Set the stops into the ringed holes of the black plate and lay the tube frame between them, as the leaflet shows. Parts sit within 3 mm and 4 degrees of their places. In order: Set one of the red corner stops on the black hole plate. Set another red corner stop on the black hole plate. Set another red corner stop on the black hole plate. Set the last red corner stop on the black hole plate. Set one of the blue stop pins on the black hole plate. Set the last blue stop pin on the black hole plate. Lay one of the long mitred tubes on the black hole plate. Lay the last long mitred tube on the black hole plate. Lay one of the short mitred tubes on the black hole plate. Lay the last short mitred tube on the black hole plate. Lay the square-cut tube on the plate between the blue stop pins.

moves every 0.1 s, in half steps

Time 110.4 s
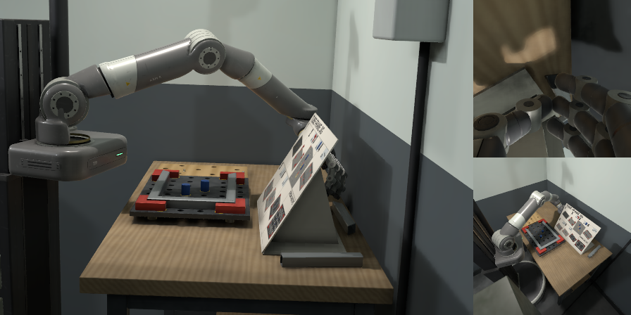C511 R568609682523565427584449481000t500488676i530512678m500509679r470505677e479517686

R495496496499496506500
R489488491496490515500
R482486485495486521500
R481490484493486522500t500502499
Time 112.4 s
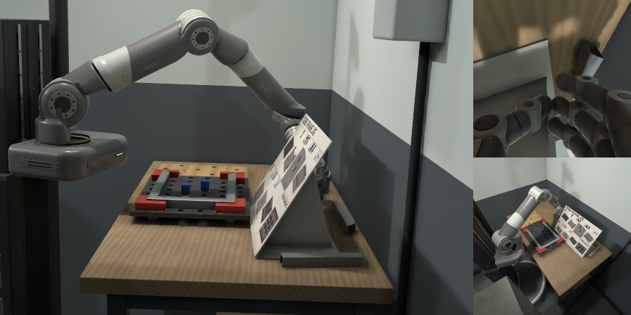C511 R557607672521565427593463493000t500488675i530512678m500509678r470506678e475504679

R536496509500490493500t500485501i500513501m500510499r500518501
R542496490499484488500t500484500i500514500m500517500r500518500e503498483
R544498476501482484500r500513500
R545504473503480483500r500507500
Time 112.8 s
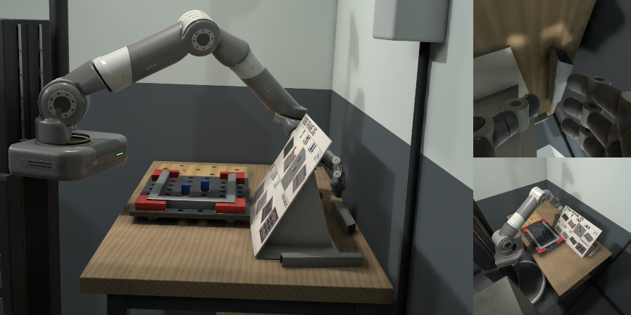C511 R567606669535562430589454503029t500473676i530526678m500525678r470525678e475505677

R538510474502482486500
R530516474502486489500
R518520477
R505522487
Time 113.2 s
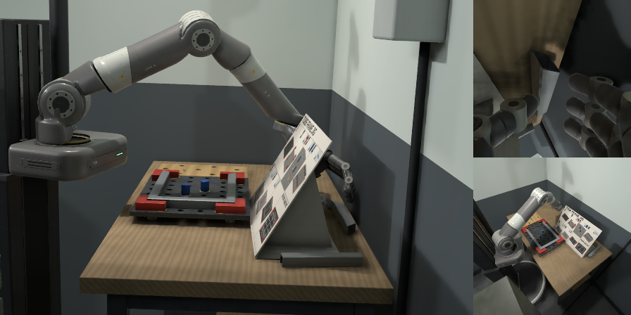C511 R572610665544560433585449510032t500471676i530527678m500527678r470527678e476505673

R500520493
R500516493
R499508496
R494502499
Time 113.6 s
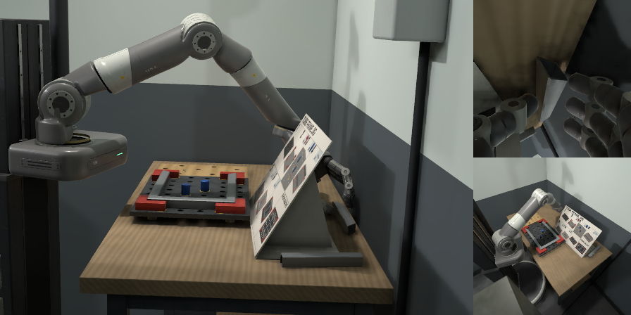C511 R572613664544560433585449510032t500471676i530527678m500527678r470527678e477507672

R491500501504502502500
R490500502507506507500
R488500501510510510500
R490500502514514512500
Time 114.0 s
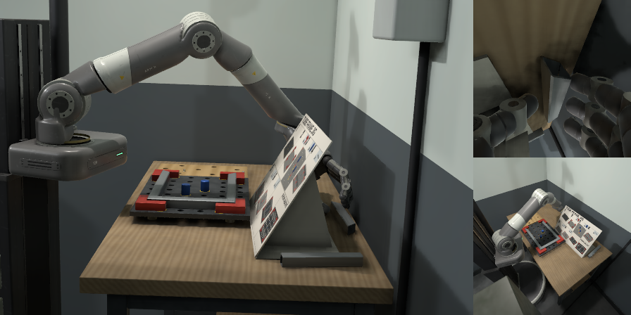C511 R570613664537567435588453502033t500471676i530528678m500527678r470527678e477506671

R491498504516516516500i500499500
R491498501515518518500
R492498503515518518500
R492498503517518517500
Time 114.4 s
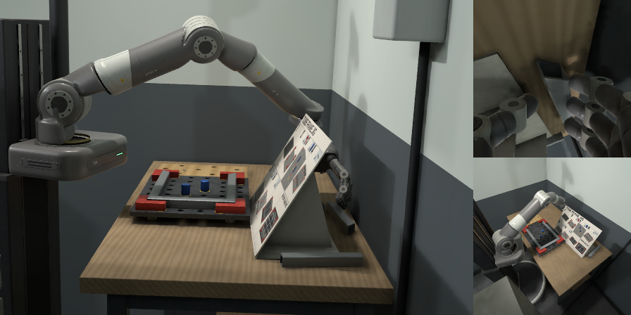C511 R567613665519578440593466485033t500471676i530528678m500527678r470527678e479508668

R494496502517516517500
R494492499515510518500
R494494499514506520500
R496496498512506516500
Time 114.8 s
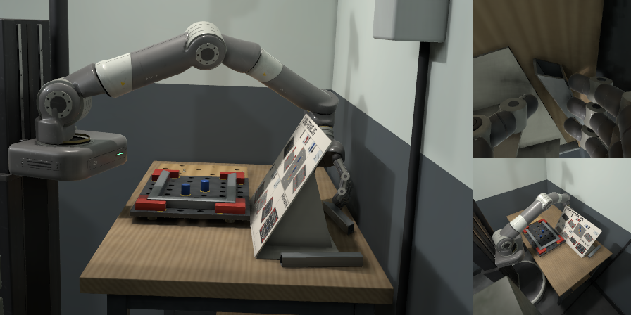C511 R566612665503586448595481475034t500471676i530527678m500528678r470527678e480512665

R499496498507502510500
R502498499502498503500t500498500i500501500m500500499r500502500
R508500497500488497500
R515500494500480493500m500501500
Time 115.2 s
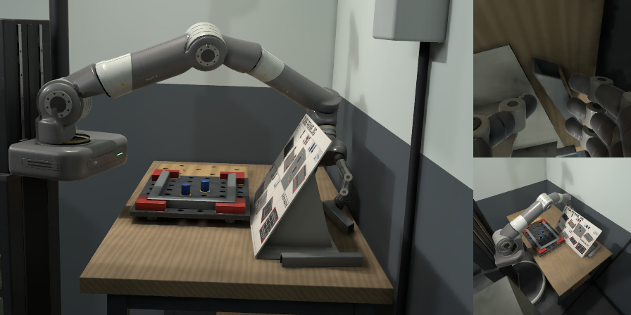C511 R567612665505587450597483480035t500470676i530528678m500528678r470528678e481513664

R514500492500480493500i500501500e491482477
R512500496501482494500e494486477
hold
R502500499502496499500
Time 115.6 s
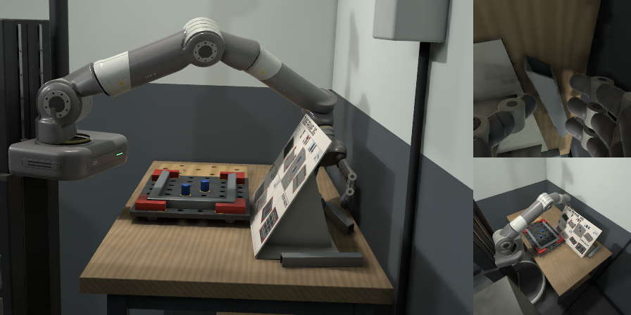C511 R569612664512587452597480490036t500469676i530529678m500529678r470529678e480510660

R500500500
hold
hold
R500502500502498503500
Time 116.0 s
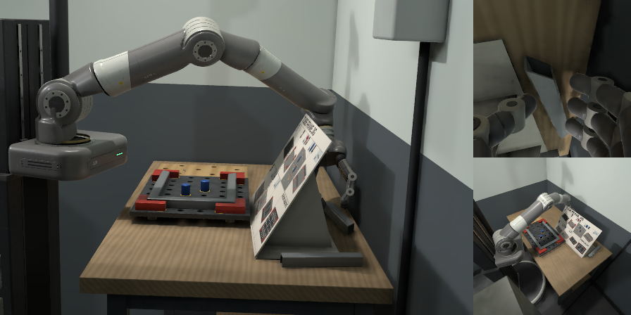C511 R569612664513587452598480490036t500469676i530529678m500529678r470529678e479510660

R500506500506496508500i500499500r500499500
R502506499506496508500t500504499i500497499m500498499r500497499
R502506499505496507500t500502500i500498500m500498500r500498500
Rt500505499i500497499m500497499r500497499
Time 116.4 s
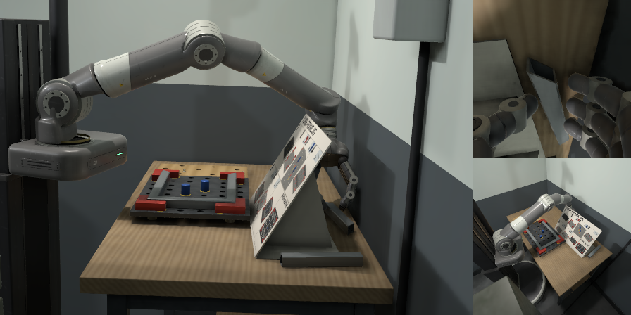C511 R570613664509589456599486493033t500471675i530526678m500527678r470527678e480511659

Rt500510497i500495499m500494499r500495499
Rt500500501i500501500m500500501r500500501
Ri500497501m500497501r500497501
Ri500497501m500497501r500496501
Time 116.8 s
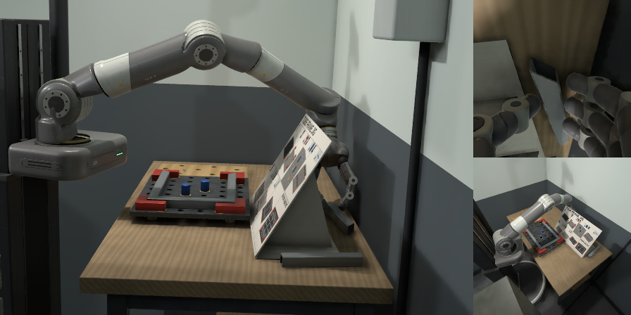C511 R570613664509589456599486493028t500473676i530524678m500524678r470524678e480512658

Rm500495500r500494500
Rt500499500i500495500m500494500r500494500
Ri500495500m500494500r500494500
Ri500495500m500499500r500494500
